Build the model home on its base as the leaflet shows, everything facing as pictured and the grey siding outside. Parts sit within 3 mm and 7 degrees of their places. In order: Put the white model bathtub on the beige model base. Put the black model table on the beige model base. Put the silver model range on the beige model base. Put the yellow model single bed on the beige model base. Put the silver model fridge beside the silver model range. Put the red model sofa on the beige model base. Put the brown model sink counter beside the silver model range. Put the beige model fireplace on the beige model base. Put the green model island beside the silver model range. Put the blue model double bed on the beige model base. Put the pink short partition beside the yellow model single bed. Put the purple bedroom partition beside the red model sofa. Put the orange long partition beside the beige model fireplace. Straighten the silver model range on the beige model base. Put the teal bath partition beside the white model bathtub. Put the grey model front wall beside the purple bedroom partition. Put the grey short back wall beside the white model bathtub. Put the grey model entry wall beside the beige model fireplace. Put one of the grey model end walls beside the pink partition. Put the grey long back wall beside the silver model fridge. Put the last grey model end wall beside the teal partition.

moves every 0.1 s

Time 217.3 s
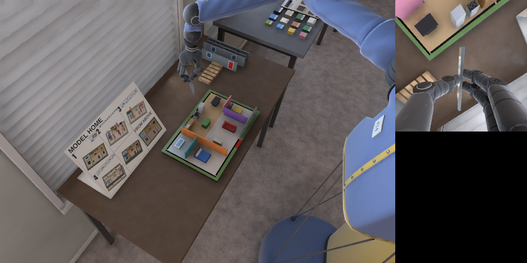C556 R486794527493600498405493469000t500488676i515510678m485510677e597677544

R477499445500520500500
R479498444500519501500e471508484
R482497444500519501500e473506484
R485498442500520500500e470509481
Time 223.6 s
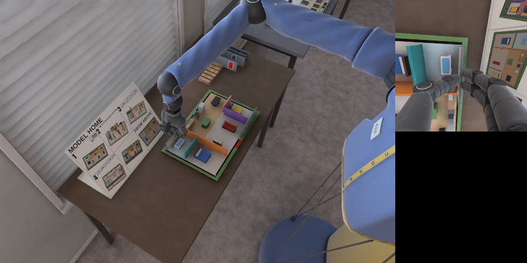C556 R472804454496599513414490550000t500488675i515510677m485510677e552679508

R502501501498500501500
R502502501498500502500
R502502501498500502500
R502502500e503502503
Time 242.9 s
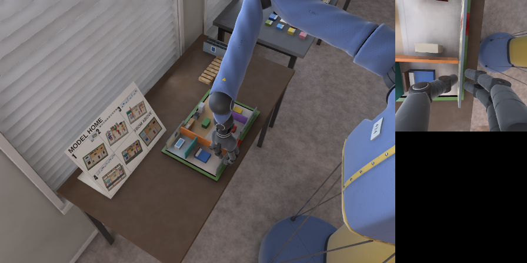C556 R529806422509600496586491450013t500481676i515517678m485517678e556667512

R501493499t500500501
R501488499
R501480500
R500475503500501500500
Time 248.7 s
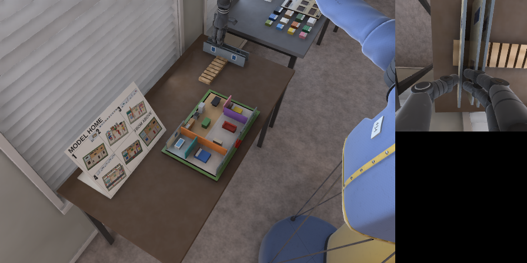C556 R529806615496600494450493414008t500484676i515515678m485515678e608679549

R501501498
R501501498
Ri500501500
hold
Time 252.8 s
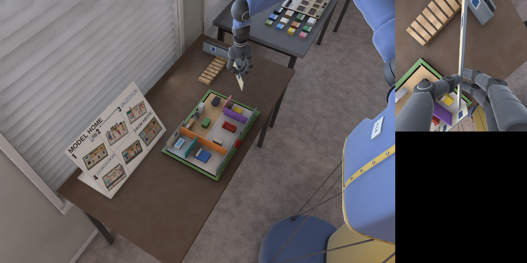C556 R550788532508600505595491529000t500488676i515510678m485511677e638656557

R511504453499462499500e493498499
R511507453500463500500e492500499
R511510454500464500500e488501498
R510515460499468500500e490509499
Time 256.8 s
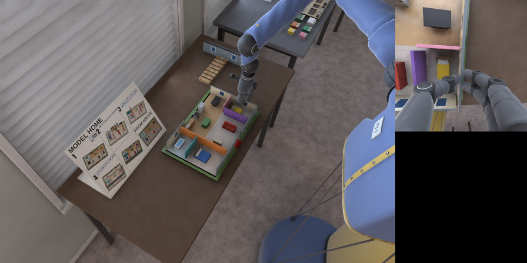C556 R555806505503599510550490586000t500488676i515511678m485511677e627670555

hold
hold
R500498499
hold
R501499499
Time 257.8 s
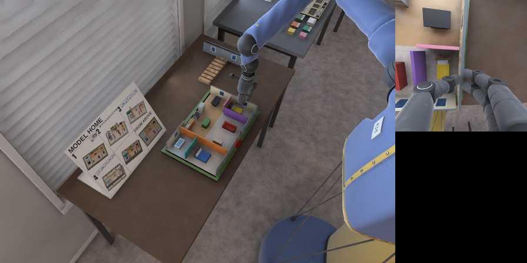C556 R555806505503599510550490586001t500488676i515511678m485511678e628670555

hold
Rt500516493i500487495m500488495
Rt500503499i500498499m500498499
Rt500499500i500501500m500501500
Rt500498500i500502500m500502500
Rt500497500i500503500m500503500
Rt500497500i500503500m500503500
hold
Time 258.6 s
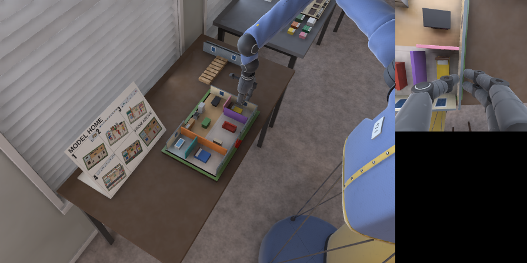C556 R555806505503599510550490586008t500484676i515515678m485515678e628670555

Rt500498500i500502500m500502500
Ri500502500
Rt500499500m500501500
Rt500499500m500501500
R500498498
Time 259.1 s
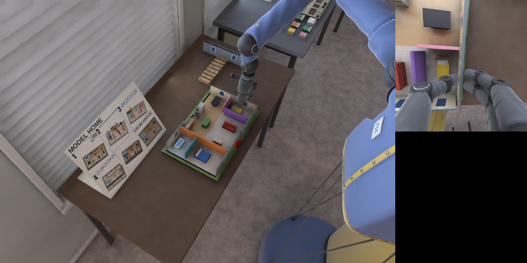C556 R555806505503599510550490586012t500482677i515517678m485516678e628670555

R500496498
R500492499
R501485499
R500477499500501500500
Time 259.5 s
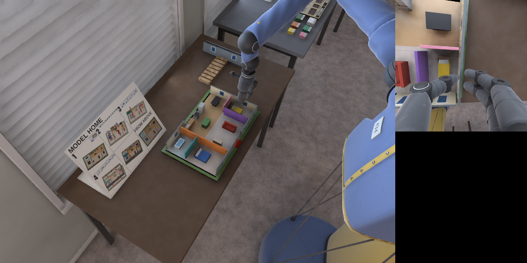C556 R555802505503599510550490586012t500482677i515517678m485517678e629669556

R498475506500507500500
R494484521500519500500
R492494534500530499500e509498502
R490498541500536499500e505499501
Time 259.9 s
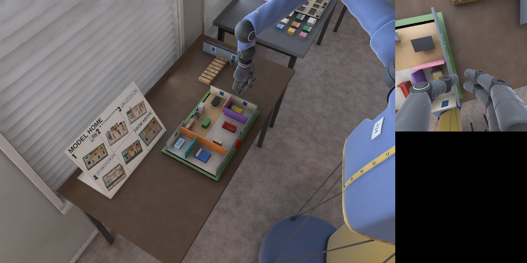C556 R552796516506600508576490564013t500482677i515517678m485517678e633667556

R489498543500538500500e506503501
R490498543500538500500e503503500
R490498543501538500500e501504500
R489498542501538500500e499504500
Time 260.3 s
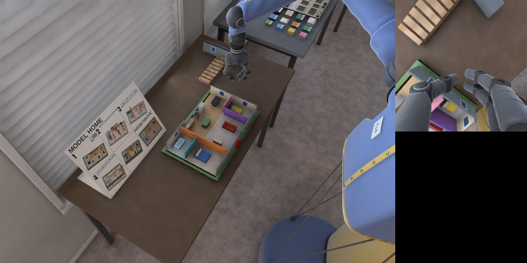C556 R546796536510599502599490510013t500482677i515517678m485517678e634667557

R490498542501538501500e500503500
R490498543501538501500
R490498542501537500500
R490499542501537500500
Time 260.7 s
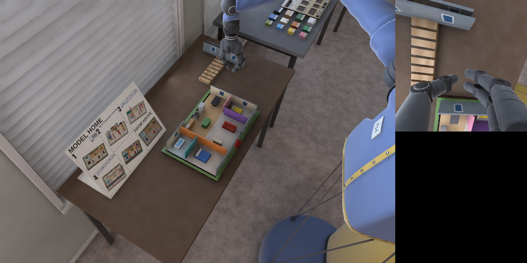C556 R541796555510599496588490453013t500482677i515517678m485517678e634669557

R490498542501538501500
R491498543502538501500
R491498543502538501500e489505499
R491499542501538501500e486504497
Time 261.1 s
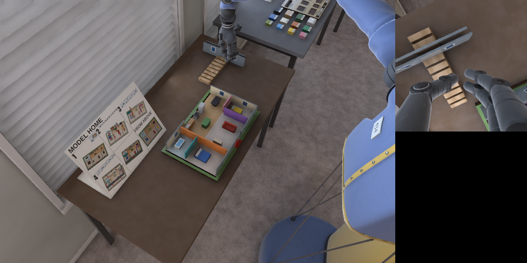C556 R536796575505600492546490412013t500482677i515517678m485517678e631671556

R490498542501537501500e483507497
R490498542502537500500e480512495
R491499541502538500500e479514495
R491500540502537501500e477513495
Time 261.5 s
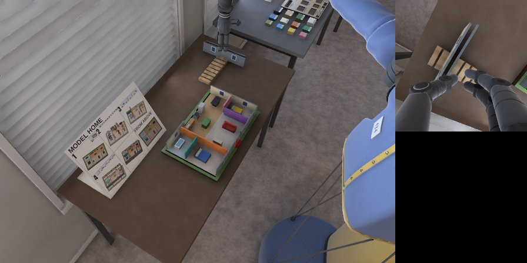C556 R530797594500600490490490401013t500482677i515517678m485517678e624675554

R491499537502534501500e474512494
R493500531502528500500
R495502522502521500500
R497504512502513500500
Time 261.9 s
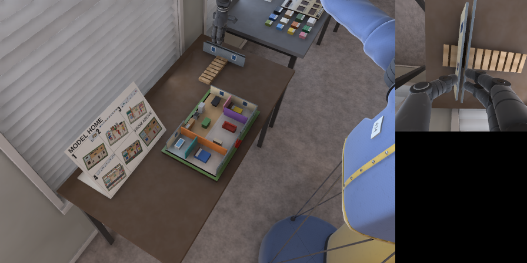C556 R527798607497600492453491412013t500482677i515517678m485517678e616678552

R500506505501506500500
R501503501
R500500499
hold
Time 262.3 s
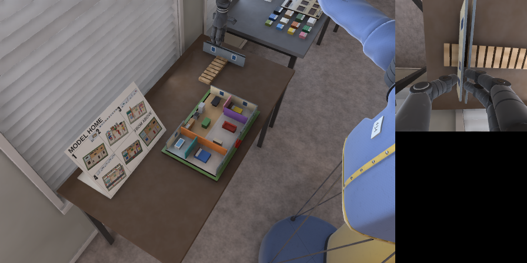C556 R527800608496600492450491414013t500482677i515517678m485517678e614680551

hold
hold
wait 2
R502497497
hold
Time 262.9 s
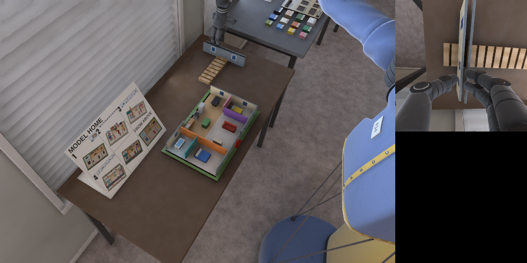C556 R527800608496600492450492414013t500482677i515517678m485517678e615680551

hold
hold
R500503497501500500500t500501500i500499500
R499507495502500500500t500505499i500496499m500497499
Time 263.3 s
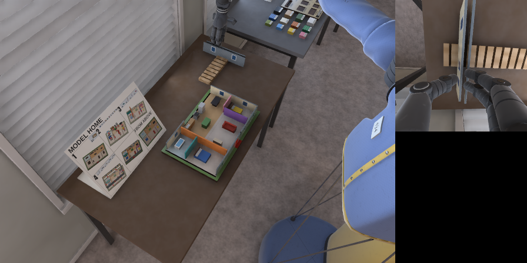C556 R526801608496600493450492414012t500482677i515517678m485517678e615680551

R499507496t500502500i500498500m500499500
R501506497t500505498i500496499m500496499
R501505498t500499501i500500501m500500501
R502507498i500502501
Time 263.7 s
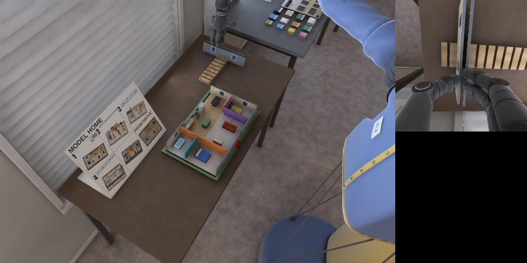C556 R526803607496600494450493414004t500486675i515512677m485513677e614682551

R503509500
R503510501t500499500i500505502
R504510502i500506503m500504503
R503508501
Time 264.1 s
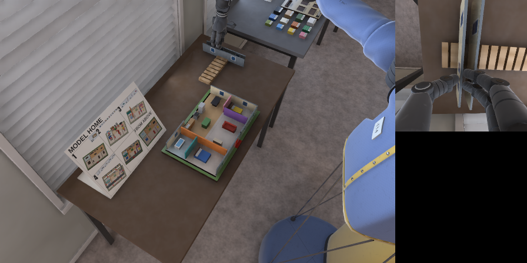C556 R527806608496600493450493414007t500484677i515514677m485514678e613684550

R502500499i500503501m500502501
R502497497m500502500
Ri500502501
hold
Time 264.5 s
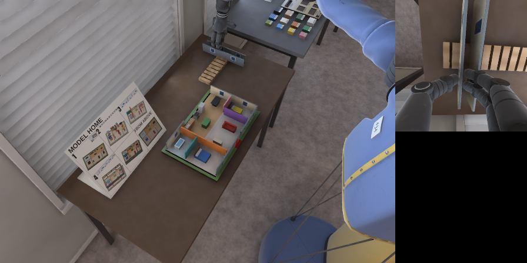C556 R527807608496600494450493414009t500484676i515515678m485515678e614683551

hold
hold
hold
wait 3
Rt500505500i500495500m500495500
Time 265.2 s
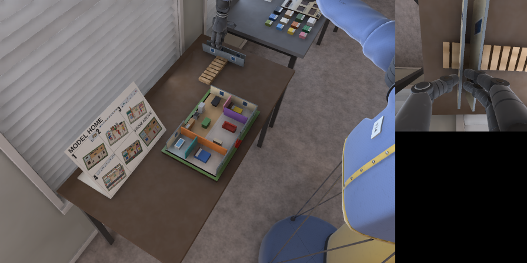C556 R527807608496600494450493414009t500484676i515515678m485515678e614683551

Ri500494500
Ri500494500m500495500
Rt500501499i500498499m500499499
Rt500511495i500492496m500492496
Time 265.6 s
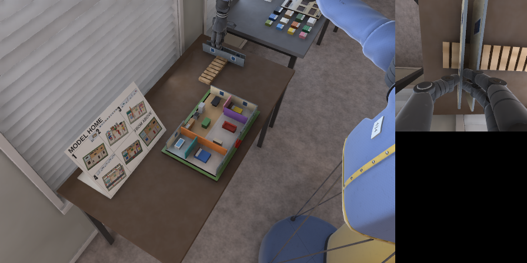C556 R527807608496600494450493414003t500486677i515512679m485512678e614683551

Rt500521489i500484492m500485493
Rt500527485i500479489m500480490
hold
R501495498
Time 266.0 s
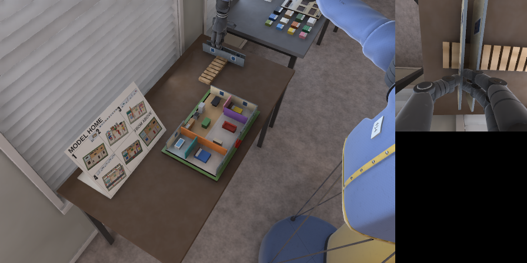C556 R527807608496600494450493414000t500489676i515510678m485511677e614683551

R501489498i500480490
R501480498
R501470498
R501460496500501500500
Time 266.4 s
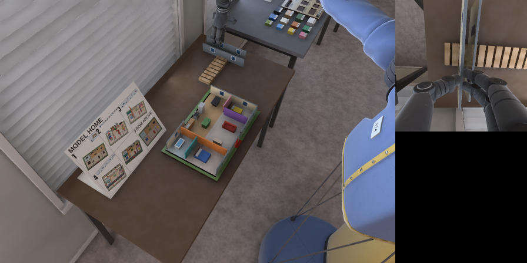C556 R527797608496600494450493414000t500489676i515510678m485511677e616680552

R500451494500502500500
R496456479499509500500e506484503
R490472458499519499500e510491502
R485486444499525499500e509500502
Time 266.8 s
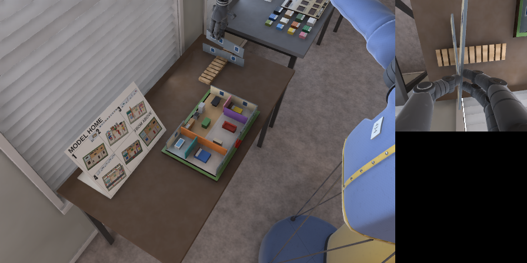C556 R524782595495600495434493425000t500489676i515510678m485511677e624672555

R483494439499528500500e508506502
R483498438499529500500e503506500
R484500438498529500500e498506499
R483499438498528501500
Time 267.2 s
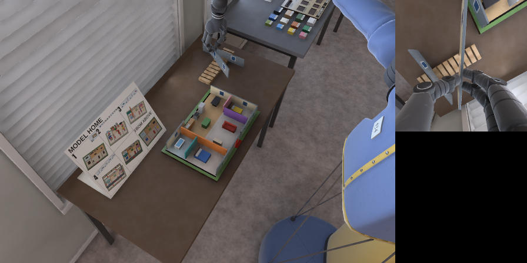C556 R517781569493600498408492461000t500489676i515510678m485511677e629673556

R483499438499528501500
R484499437499529500500
R484499438498528500500
R482502438498528501500e476499494
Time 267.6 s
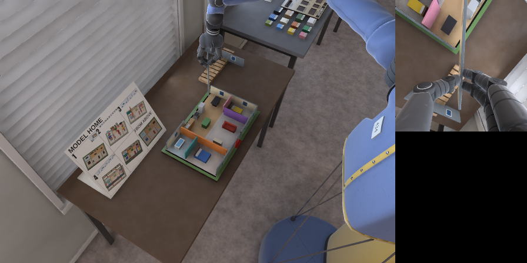C556 R510782542492600500400492504000t500489676i515510678m485511677e624676554

R483506439499528501500e473495493
R484510441499527501500e469502491
R486518445499526501500
R488524457499520501500
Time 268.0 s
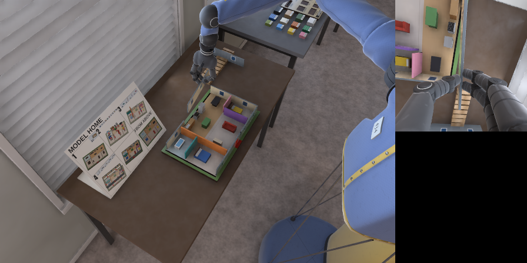C556 R503789517491600503410491542000t500489676i515510678m485511677e611677550

R495532473499512500500
R498527487499506500500
R500521496
R500512498500500501500
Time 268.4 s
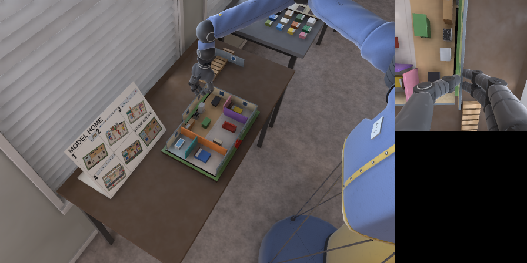C556 R502801512492600503414491550000t500489676i515510678m485511677e605684547

R502504498
hold
R500498499
hold
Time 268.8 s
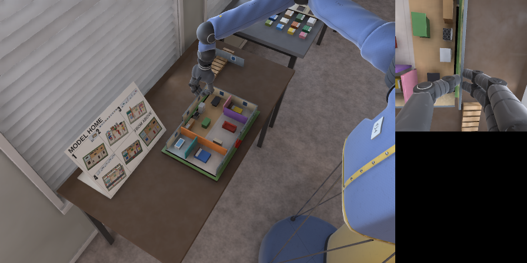C556 R502801512491600503414491550000t500489676i515510678m485511677e605684547

hold
hold
hold
R503498498499500501500
R505499496
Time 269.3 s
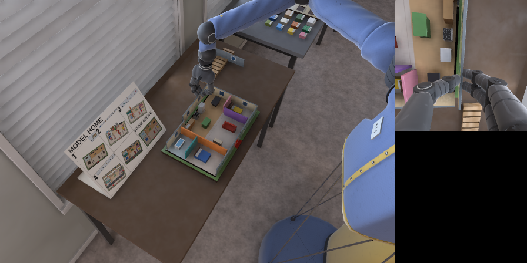C556 R502802512491600503414491550000t500489676i515510678m485511677e606685548

R506500496499501501500
R505500496498501501500
R505500496498501501500
R505500497
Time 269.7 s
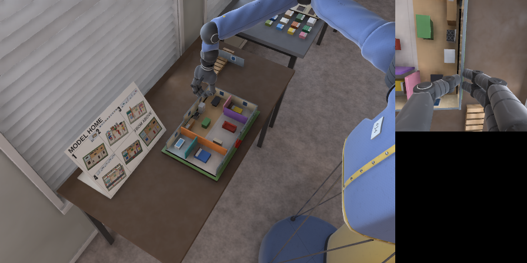C556 R504802510490599501415491551000t500489676i515510678m485511677e609685549

R503501497
R502503498499500501500e500500500
R501504499e500500500
R501502500e501503500
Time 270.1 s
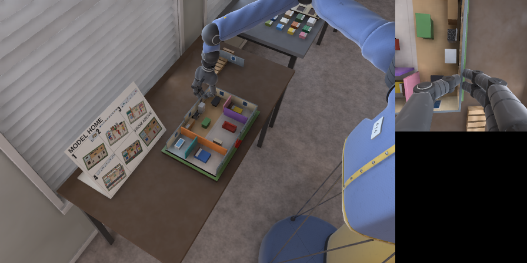C556 R505804510489599500415491551000t500489676i515510678m485511677e610685549

R502501500
R502499501
R502498501
hold
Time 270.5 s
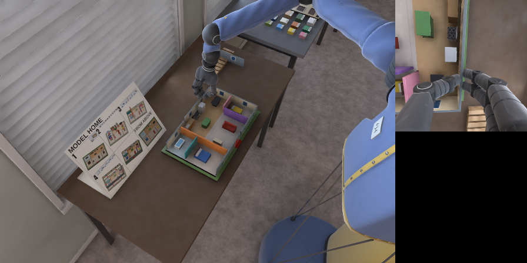C556 R505805511489599499415491551000t500489676i515510678m485511677e611686549

R501500499502500499500
R500501498
R499501497502500499500
R500501498502500499500
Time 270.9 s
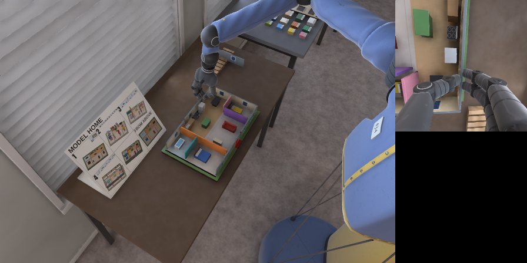C556 R505806510490600502414491551000t500489676i515510678m485511677e608686548

R500501498
R501500498
hold
hold
R501500499t500520490i500483493m500485494
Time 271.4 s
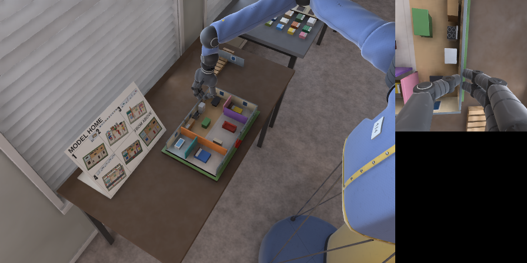C556 R505806510491600503414491551000t500489676i515511678m485511677e607686548

Rt500508497i500493498m500494498
Rt500499500i500501500m500501500
Rt500498500i500502500m500502500
Rt500497500i500503500m500503500
Rt500497500i500503500m500503500
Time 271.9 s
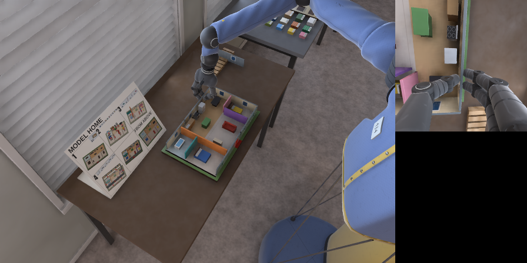C556 R505807510491600503414491551006t500485676i515513678m485514678e607686548

hold
Rt500498500i500503500
Rt500498500m500502500
hold
Rt500498501i500501500
R500497499
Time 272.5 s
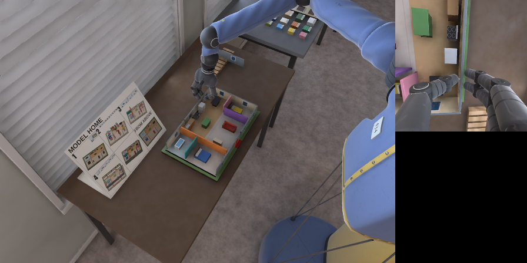C556 R505806510491600503414491551012t500482676i515517678m485517678e608686548

R500496499
R501492498
R501488498
R500480499
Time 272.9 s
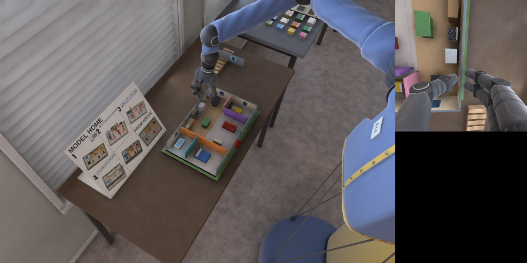C556 R505804510490600503415490551013t500481677i515517678m485517678e608685548

R501474502500498499500
R505479518501490499500
R508489537501481499500e518491507
R512496549500476499500e522491508
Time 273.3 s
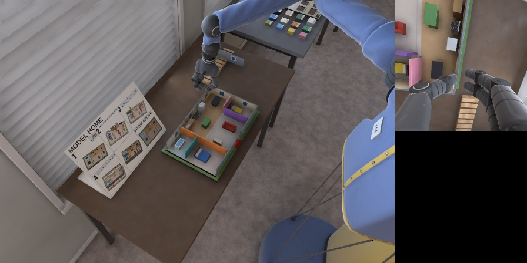C556 R506796519491600502408491537013t500481677i515517678m485517678e613681551

R512497554500474500500e521494507
R512498555500473500500e519496506
R512498554500473500500e514495504
R512498553501473500500e511496503
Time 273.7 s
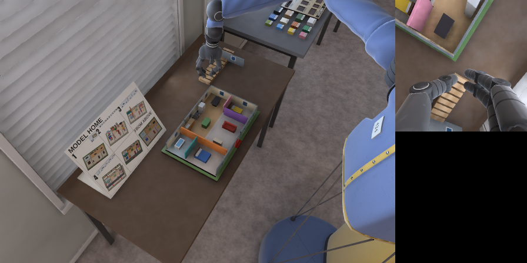C556 R511796544492600498400492497014t500481677i515517678m485517678e622678554

R512497553501473500500
R513498554501473500500
R512497554501473500500
R512498553502472500500e490495498
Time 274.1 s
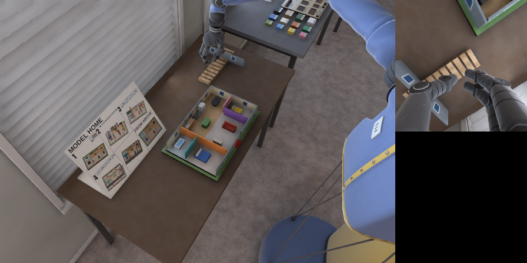C556 R515796568493600495410491457014t500481677i515517678m485517678e624676554

R512497553502473500500
R512497553501474500500
R512498550501474500500
R509499543502478500500
